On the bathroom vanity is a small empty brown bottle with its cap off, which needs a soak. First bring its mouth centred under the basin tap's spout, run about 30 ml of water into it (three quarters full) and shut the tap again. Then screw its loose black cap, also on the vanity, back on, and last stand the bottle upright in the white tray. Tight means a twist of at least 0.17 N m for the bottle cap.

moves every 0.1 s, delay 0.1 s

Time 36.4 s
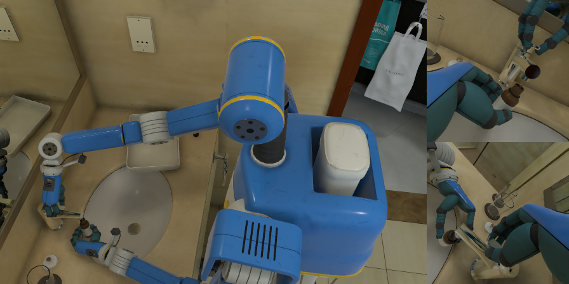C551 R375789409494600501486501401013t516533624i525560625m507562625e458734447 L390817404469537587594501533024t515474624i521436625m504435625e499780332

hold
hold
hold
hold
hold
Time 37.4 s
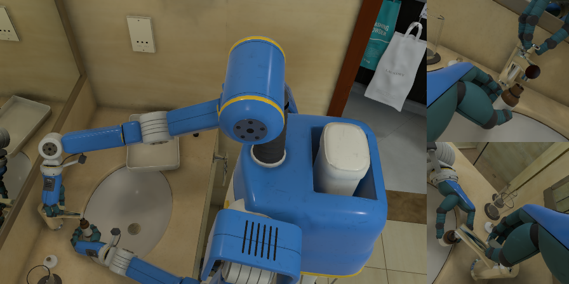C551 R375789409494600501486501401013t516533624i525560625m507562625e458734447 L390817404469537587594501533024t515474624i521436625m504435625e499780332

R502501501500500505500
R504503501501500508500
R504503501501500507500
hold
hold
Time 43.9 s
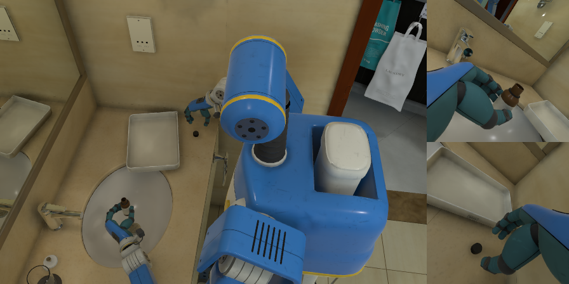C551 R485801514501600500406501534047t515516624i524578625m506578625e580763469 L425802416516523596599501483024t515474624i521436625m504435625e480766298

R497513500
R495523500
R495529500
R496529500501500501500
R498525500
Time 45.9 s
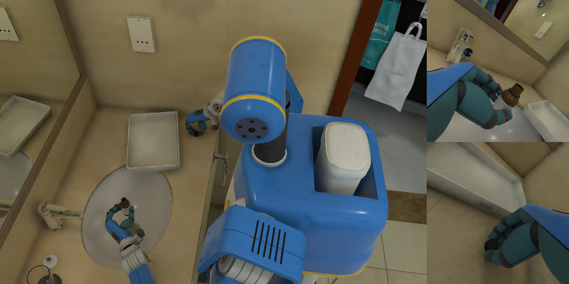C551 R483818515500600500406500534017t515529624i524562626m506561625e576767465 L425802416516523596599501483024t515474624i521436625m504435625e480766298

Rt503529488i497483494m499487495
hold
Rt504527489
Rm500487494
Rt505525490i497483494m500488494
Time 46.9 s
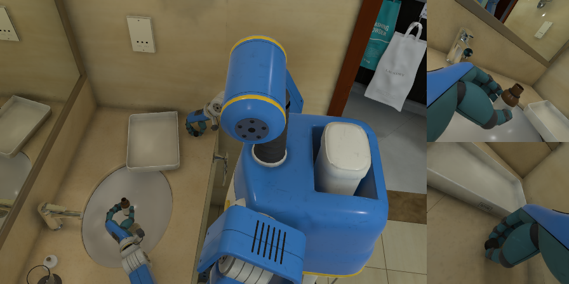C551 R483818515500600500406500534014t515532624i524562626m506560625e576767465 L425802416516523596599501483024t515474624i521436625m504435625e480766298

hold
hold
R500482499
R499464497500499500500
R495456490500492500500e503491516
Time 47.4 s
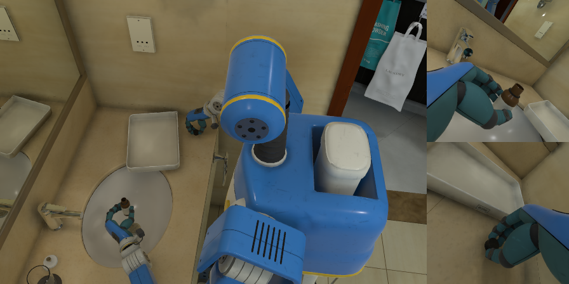C551 R483814515500600500406500534014t515532624i525562626m506560625e577766466 L425802416516523596599501483024t515474624i521436625m504435625e480766298

R490460482499484499500e501489522
R485467475500475500500e498486528
R483475470500468500500e494485531
R482480466500465500500
R481481465499465500500
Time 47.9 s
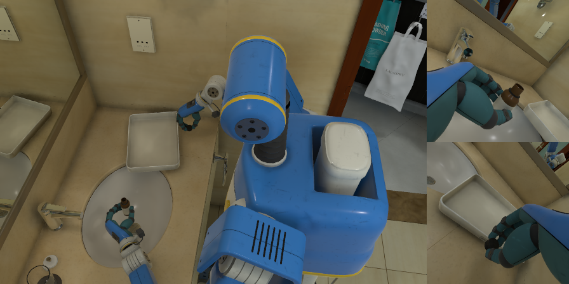C551 R476797503500600501400501495014t515532624i525562626m506560625e576760478 L425802416516523596599501483024t515474624i521436625m504435625e480766298

R480481465499464500500
R480481465499464500500
R480481465499464500500
R480480465500465500500t504522492i497485495e459495524
R481480465500465500500
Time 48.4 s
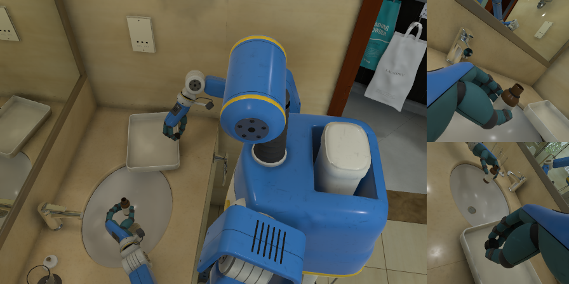C551 R465788485501600500424501435014t515532624i525562626m506560625e563754494 L425802416516523596599501483024t515474624i521436625m504435625e480766298

R481481465499465500500
R481482465499464500500
R480484465499465500500
R480487464500465500500
R480492464500466500500t504521493
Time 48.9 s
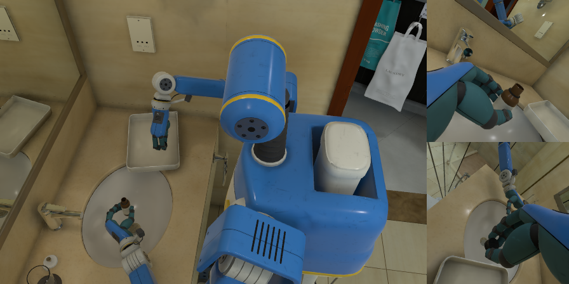C551 R455779467501600500479500402014t515532624i525561626m506560625e537751503 L425802416516523596599501483024t515474624i521436625m504435625e480766298

R479496462499465501500
R479500461499465501500e440494490
R479501461500465500500e439485490
R479501463500465500500e439477489
R479500462500464500500t503520493i497486495m500493497e438473485
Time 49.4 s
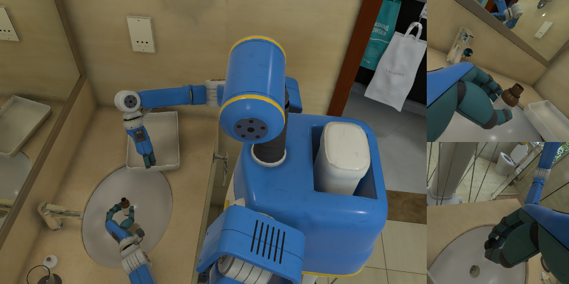C551 R443779448501600500542500409014t516531624i525561626m506559625e506748500 L425802416516523596599501483024t515474624i521436625m504435625e480766298

R480501462500466501500e441472479
R480501461500466501500e442471472
R480501462500465500500t503521493e444469465
R480501464500466500500e449468461
R481501467499469501500e456469459
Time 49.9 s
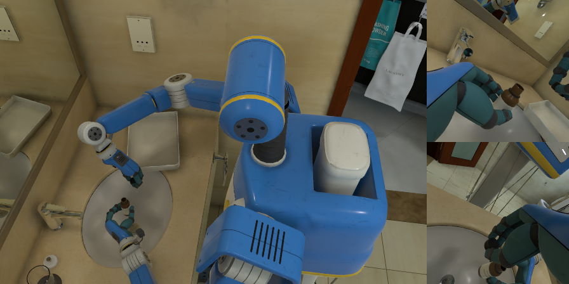C551 R433780430501600500585499447014t516531624i525561626m506559625e474733487 L425802416516523596599501483024t515474624i521436625m504435625e480766298

R485500473500475501500e467475463
R490499479500480501500e476481469
R495499488500489501500e487490481
hold
hold
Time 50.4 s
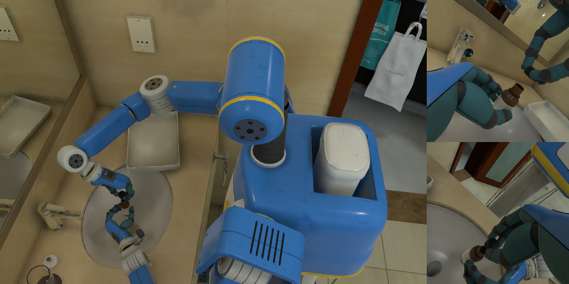C551 R425781417500600500599500486014t516531624i525561626m506559625e459721470 L425802415516523596599501483024t515474624i521436625m504435625e480766298

hold
hold
hold
hold
Le492495499
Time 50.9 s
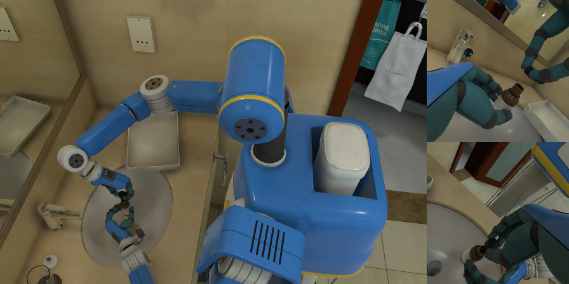C551 R426781417500600500599500486014t516531624i525561626m506559625e459721470 L425802415516523596599501483024t515474624i521436625m504435625e480766298

Le487491498
L501498501e484489498
Le482487499
L501498500e479484499
Le476481500
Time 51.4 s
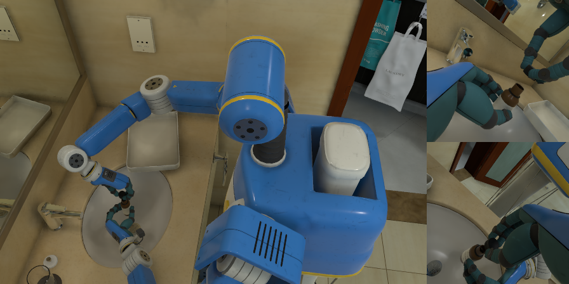C551 R426781417500600500599500486014t516531624i525561626m506559625e459721470 L425802416516523596599501483024t515474624i521436625m504435625e475762297

R501501500 Le477482501
R501507499
R501511499
R501510499
R501508500
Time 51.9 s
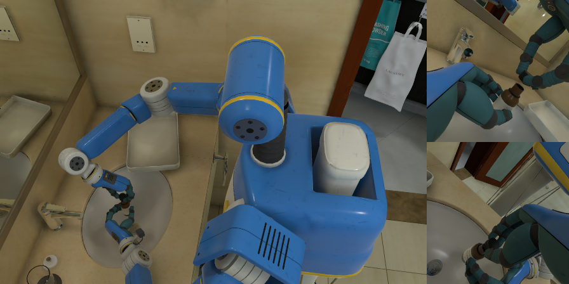C551 R425785417500600500599500486014t516531624i525561626m506559625e459722470 L425802416516523596599501483024t515474624i521436625m504435625e467756297

R501508500
R501507500
R501506500
R501505500 L501497500500500500500
R501504500
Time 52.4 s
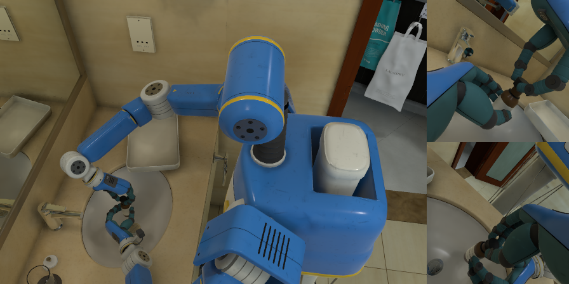C551 R425788417500600500599500486014t516531624i525561626m506559625e459724469 L425802415516523596599501483024t514474624i521436625m504435625e467756297

R501503500500507500500 L502496501500498500500
R501503501500524501500 L503495501500492500500e516513499
R501502501500540501500i496485494 L505495501501487500500e518515500
R501501502500547500500 L506496501500485500500
R500500502499548500500e524506534 L505498500500484500500
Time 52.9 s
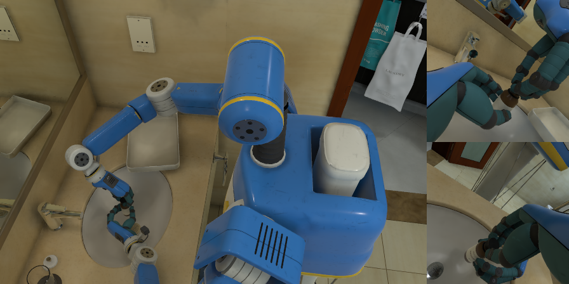C551 R425790417500600500590500457014t515531624i525561626m506559625e463727474 L425802415507523597600500493024t514474624i521435625m504434626e472760297

R500500502499548500500t504522492 L504498500500484501500
R500500502500548500500t504523491i497484494m500492496 L505498500500485501500
R501500502500548500500t504524491 L505498500500485500500
R501500501500548501500e529497530 L505498500500484500500
R501500501500548501500t504525491 L505498500500484500500
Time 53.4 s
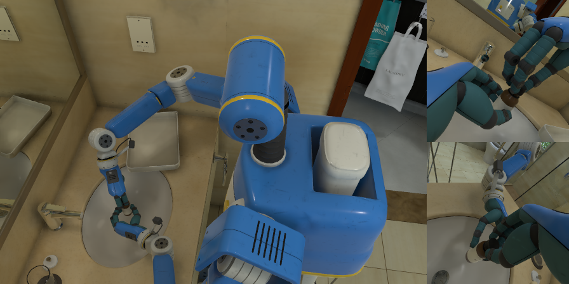C551 R425790417500600500518500402014t515531624i523561626m506560625e477729492 L426802416477524595597500523024t514474624i521435626m504435626e478766300

R501500501500548500500 L504498500500484500500
R502500501500547500500e526512514 L504498500500485500500
R502500500500547500500e528530505 L504498500500485501500
R502500500500548500500 L504498500500484501500
R502499500500548501500 L503498501500484501500
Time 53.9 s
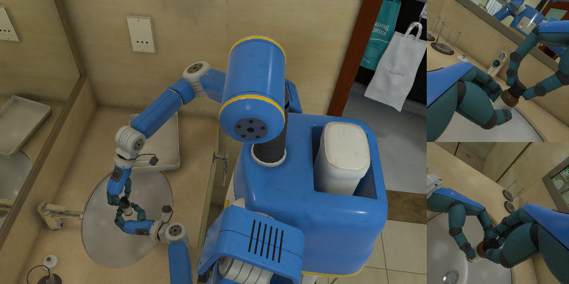C551 R426790418501600500437501422015t515531624i523561626m506560625e490732501 L426802416452524584587500550024t515474624i521436626m504435625e487773309

R501499500500548501500 L503498501500484500500
R501499500500549501500 L503498501500484500500e512508526
R501499499500549500500 L503498501500485500500
R501499499501541500500 L502498501500487500500
R502499499501523500500 L502498500
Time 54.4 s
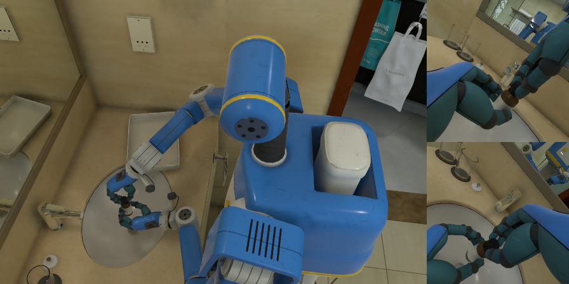C551 R426790418500600499400500496015t515531624i523561626m506560625e495750492 L427802416430524568570500572024t515474624i521436626m504435625e495778322

hold
R501499499 L501499499500500501500
hold
hold
hold
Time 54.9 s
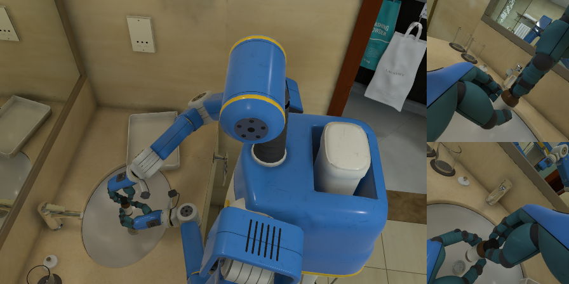C551 R426790418500600499400500508015t515531624i523561626m506560625e494754487 L427802416428524565567501574024t515474624i521436626m504435625e496779326

hold
L500498499
hold
hold
hold
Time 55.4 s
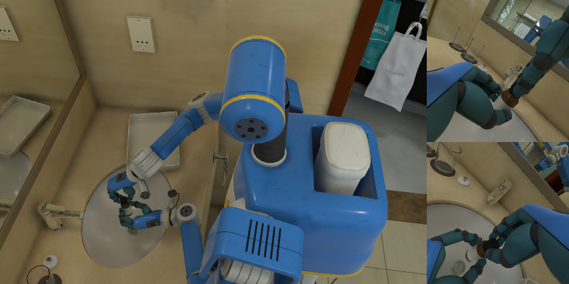C551 R426790418500600500400500508015t515531624i523561626m506560625e494754487 L427802416428524565567501574024t515474624i521436626m504435625e496779325

R501499499500501500500
hold
hold
hold
hold
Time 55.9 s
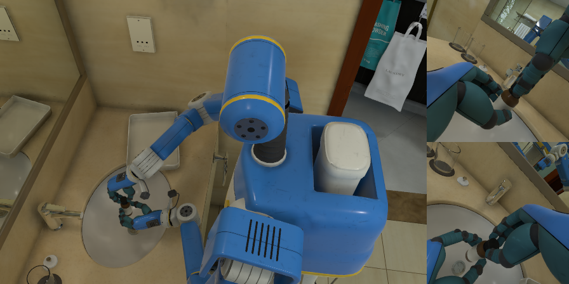C551 R426790418500600499400500509015t515531624i523561626m506560625e494754487 L427802416428524565567501574024t515474624i521436626m504435625e496779325

hold
hold
hold
R502499499500517500500
R502499499500534500500
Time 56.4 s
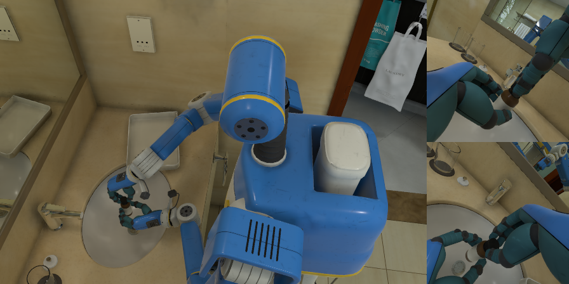C551 R426790418500600500401500511014t515531624i523561626m506560625e494754487 L427802416428524565567501574024t515474624i521436626m504435625e496779325

R502499498500542500500
R502499498501539499500 L500498498
R502499498501525499500
R502498499501510500500
hold
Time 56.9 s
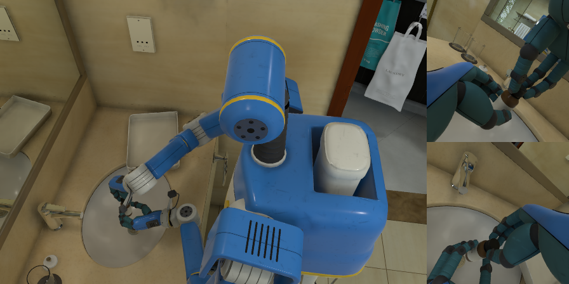C551 R426790418500600500423500564014t513532624i523561626m506561625e490763470 L427802415428524565567501574024t514474624i521436625m504435625e496779325

R501499500t508524491
hold
hold
hold
hold
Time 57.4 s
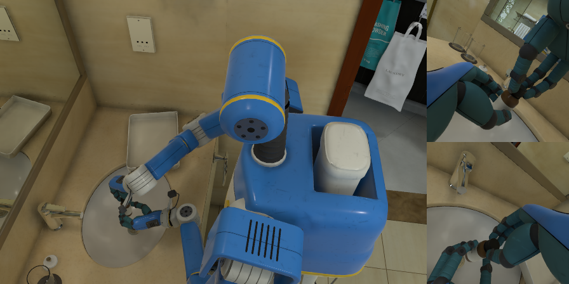C551 R426790418500600500423500564014t513532624i523561626m506561625e490763469 L427802416428524565567501574024t514474624i521436625m504435625e496779325

hold
hold
hold
R501498500500504500500e495497500
R500498495499507500500e484487502
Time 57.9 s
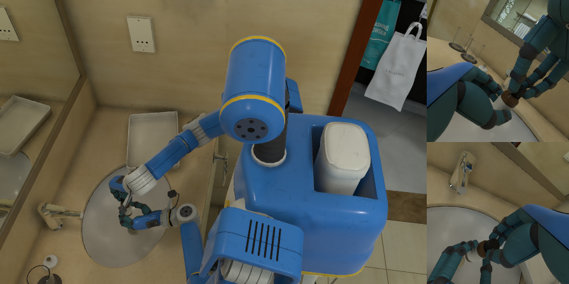C551 R426790418500600500423500564014t513532624i523561626m506561625e490763469 L427802416428524565567501574024t514474624i521436625m504435625e496779325

R500498489498507501500e457454517
R501499498500511500500e445430525
R502499507501513498500t509524490m500489496e463449513
R502499505500513498500e485481499
R503499500499511499500e490490495
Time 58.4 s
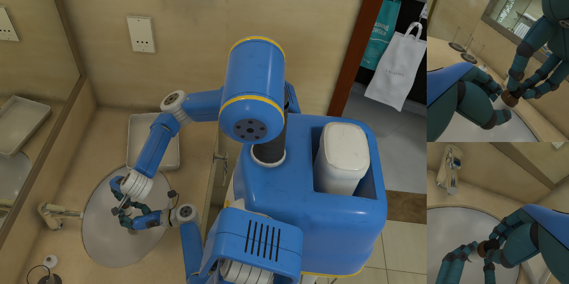C551 R426790418500600500436500577014t513532624i523561626m506561625e473743476 L427802416428524565567501574024t514474623i522435626m504434626e496779325

R502498499499516499500e481477493
R501498499500526499500e471463486
R500498499500528500500t510525491e474466483
R500498499500517500500
hold
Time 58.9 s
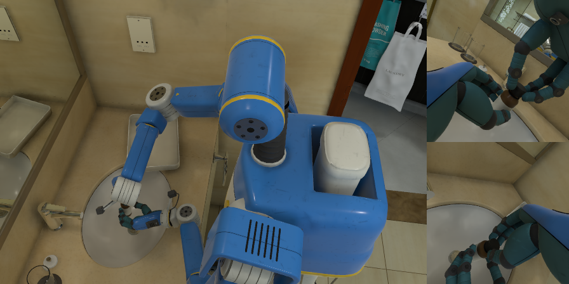C551 R426790417500600500467500594015t511532623i524561626m507561625e463730471 L427802416428524565567501574024t513473623i522435626m504434626e496779325

Rt513525490
R502498500500501500500t514524491m499490496
hold
Rt514523492i498486495
hold
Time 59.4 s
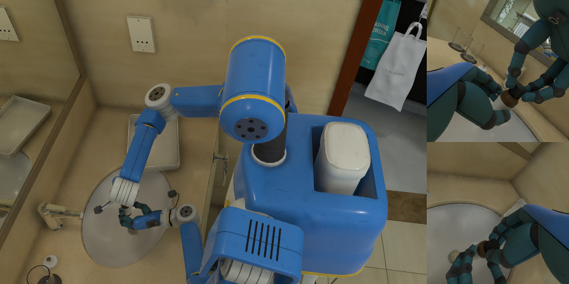C551 R426790418500600500469500595015t513531624i523561626m506561626e462729470 L427802416428524565567501574024t513473623i522435626m504434626e496779325

hold
hold
Rt511522492
Rm500491496 L501499500501498500500
hold
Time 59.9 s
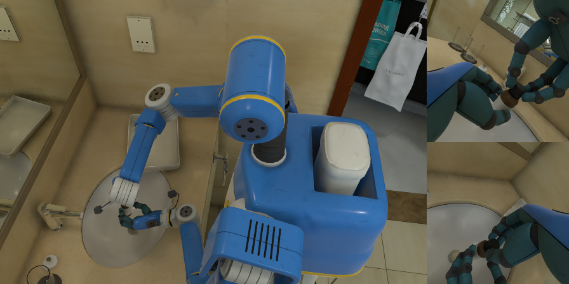C551 R426790417500600500469500595015t515531624i525560626m506561626e462729470 L427802416428524565567501574024t513473623i522435626m504434626e496779325

L501498500500499500500
R501498500500502500500
R501498499500506500500e496494497
R501499499500511500500e493490494
R501499499500514500500e492490492
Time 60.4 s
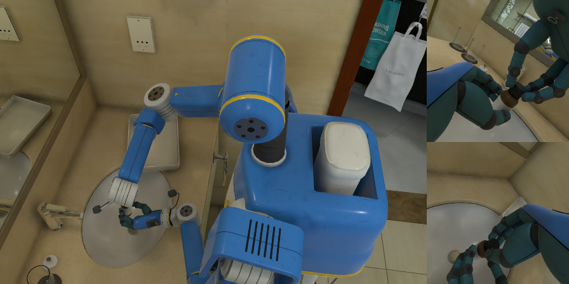C551 R426790418500600500474500596015t515531624i525560625m507562626e461729469 L427802416428524565567500574024t513473623i522435626m504434626e496779325

R501498499500515499500e493492492
R501498499500510499500t511522492m499489495
R501498499500505500500
hold
Rt501518493i498493497
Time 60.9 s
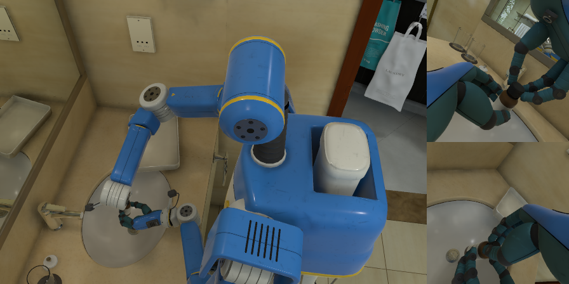C551 R426790417500600500490500600006t525536623i523554624m507560625e459726466 L427802416427524565567500575024t513473623i522436626m504434626e496779325

Rt491507498i500498500m499494498 L500499500
Rt490499501i500500501m500499500
Rt491497502
Rt493499501i500497500m500500501
R501499500500499500500t494492503i501504501m500505503
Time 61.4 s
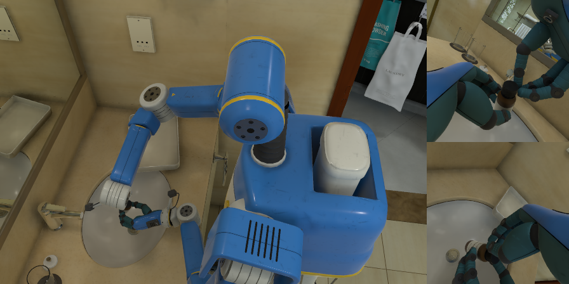C551 R426790417500600500491500600000t520542622i523554625m506554623e459726466 L427802416427523564566500575023t513474623i522436626m504436625e497780326

Rt494492503
Rt494491503
Rt494492502
hold
hold
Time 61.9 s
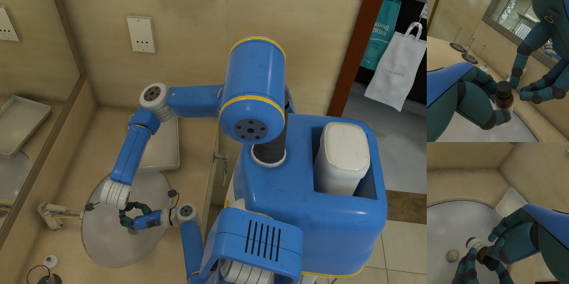C551 R426790417500600500490500599008t515535625i524558626m506558626e459726466 L427802416427523564566500575022t513474623i522436626m504437625e497780326

Rt497496501
Lt505471491m500510497
hold
Rt498498500
Lt505470490i498521493m501510496
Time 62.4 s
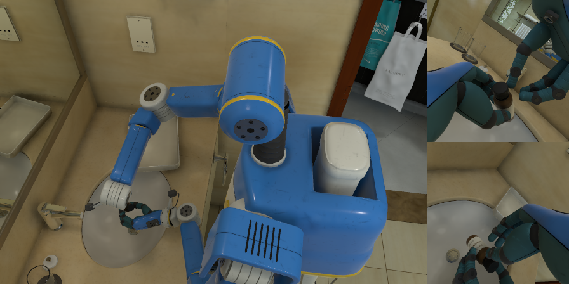C551 R426790417500600500490500599011t514533625i524558626m506559626e459726466 L427802416427523564566500575022t512474624i522436626m504438625e497779326

Rt499499500
Rt499500500
hold
hold
Rt500500499
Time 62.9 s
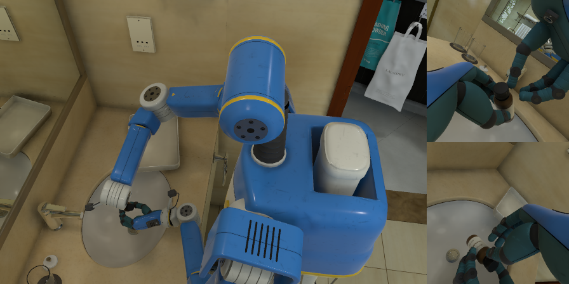C551 R426790417500600500490500599010t514534625i524558626m506559626e459726466 L427802416427523564566500575022t512474624i520436626m504438626e497779326

hold
Rt500500499
hold
Rt499500500
hold
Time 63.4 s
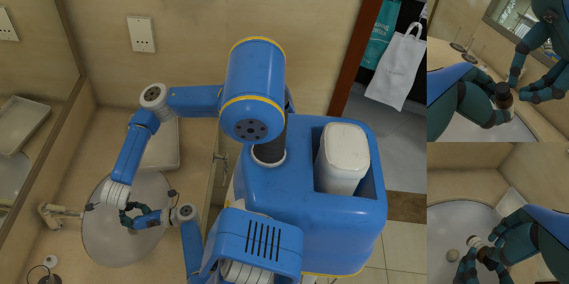C551 R426790417500600500490500599009t515534624i524558626m506559626e459726466 L427802416427523564566500575022t512474624i520436626m504438625e496779326

hold
Rt499500501
hold
Rt499501501
hold
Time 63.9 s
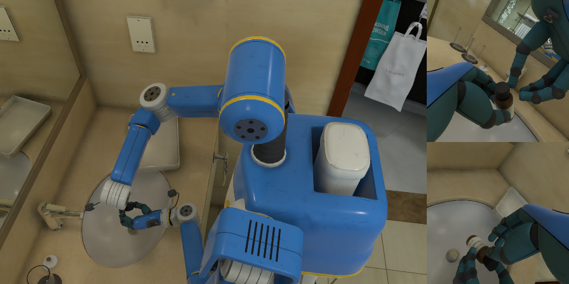C551 R426790417500600500490500599009t515535625i524558626m506559626e459726466 L427802416427523564566500575022t512474624i520436626m504438626e496779326

hold
hold
Rt500500499
hold
hold
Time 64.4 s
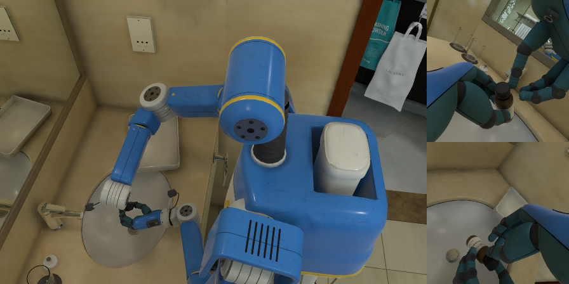C551 R426790417500600500490500599008t515536625i524558626m506559626e459726466 L427802416427523564566500575022t512474624i520436626m504438625e496779326

Rt499499500
hold
hold
hold
hold
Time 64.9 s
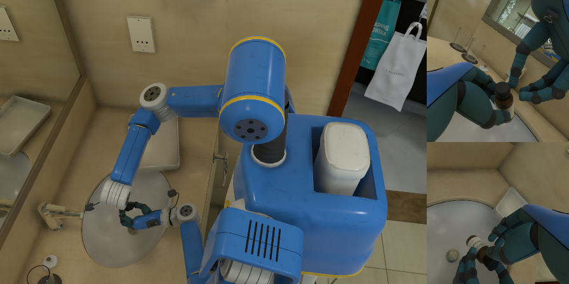C551 R426790417500600500490500599008t515535624i524558626m506559626e459726466 L427802416427523564566500575022t512474624i520436626m504438625e496779326

hold
hold
hold
hold
R498486500t499496500i500503500m500503500e496486501
